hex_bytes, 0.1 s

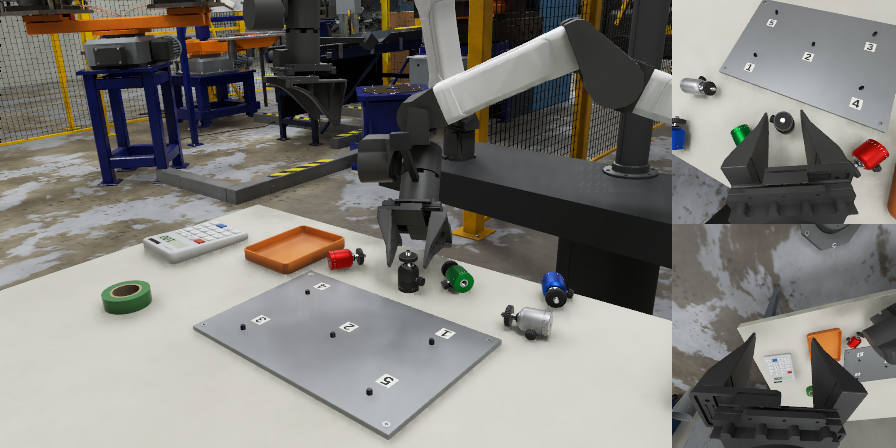R -25 174 1028, -6 100 -3, 46 0 -89, 75. L 78 309 700, -18 70 -69, -96 3 27, 44. Camera 354, -2 34 94, 100 5 0

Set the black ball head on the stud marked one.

8008008008008008000007E37FF80480B7C87D26B3
